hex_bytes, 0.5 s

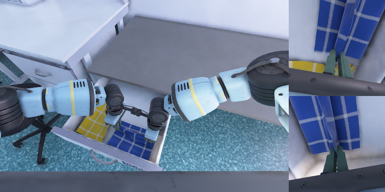R 30 603 182, -10 97 -20, 33 22 92, 4. L -130 604 245, -5 98 -21, -34 -21 -92, 9. Base. Head 0 54. Camera 1266, 0 81 58, 100 0 0

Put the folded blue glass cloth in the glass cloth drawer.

8068B87EF8768227F7F2D7F774A7FD76780A7FFF5F800800800800800
